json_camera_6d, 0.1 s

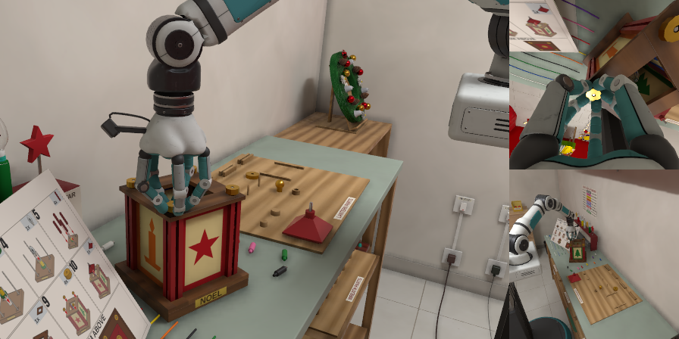R -129 54 779, -6 94 34, 83 -14 54, 18, tips 0 -18 145, 15 -9 145, 13 10 145, -6 16 145, -17 -1 145. Base. Camera 526, 6 -94 -34
{"arm": {"position": [-0.129, 0.054, 0.779], "rotation": [-0.554, -0.313, 0.771, 0.830, -0.145, 0.538], "gripper": 0.018, "thumb": [0.000, -0.018, 0.145], "index": [0.015, -0.009, 0.145], "middle": [0.013, 0.010, 0.145], "ring": [-0.006, 0.016, 0.145], "little": [-0.017, -0.001, 0.145]}, "base": [0.000, 0.000, 0.000]}

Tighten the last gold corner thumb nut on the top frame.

{"arm": {"position": [-0.130, 0.051, 0.778], "rotation": [-0.553, -0.314, 0.772, 0.831, -0.143, 0.537], "gripper": 0.003, "thumb": [0.000, -0.005, 0.138], "index": [-0.001, 0.005, 0.133], "middle": [-0.005, 0.002, 0.134], "ring": [-0.003, -0.004, 0.134], "little": [0.005, -0.007, 0.133]}, "base": [0.000, 0.000, 0.000]}
